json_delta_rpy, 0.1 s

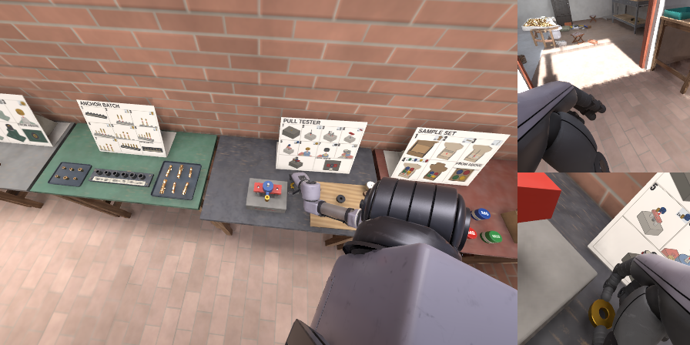R 231 -489 811, 1 0 -100, 64 -77 0, 17, tips 15 24 108, 23 68 109, 5 44 65, -12 41 58, -27 39 53. L 231 326 981, 50 12 -86, 35 -94 7, 96, tips 15 12 123, 26 -105 124, 5 -106 125, -16 -106 122, -40 -102 103. Base. Head -59 63. Camera 192 -54 1748, 23 -39 -89, -86 -51 0

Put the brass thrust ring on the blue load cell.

{"right": {"position": {"x": 0.0, "y": 0.1, "z": 6.0}, "grip": 0.02}}
